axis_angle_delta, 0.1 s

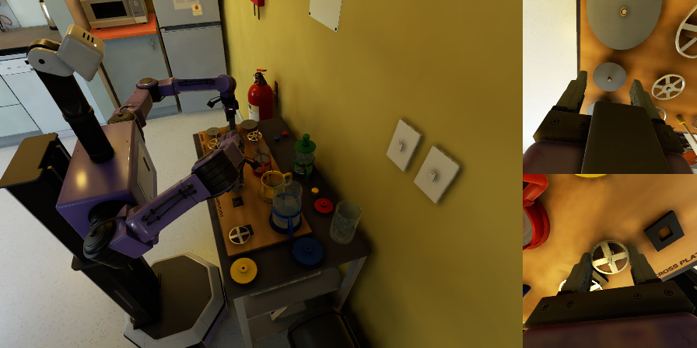R 424 87 20, 0 0 -100, -49 -87 0, 57. L 483 479 53, 0 0 -100, 1 -100 0, 71. Base. Camera 322 -675 818, 18 69 -70, 96 -29 -3

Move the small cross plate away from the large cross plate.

right position: -0.5 -1.8 1.9; rotation: 0.00 0.00 1.00 4.5; gripper: 5.5
left position: 0.0 0.0 0.0
base: 0.0 0.0 0.0
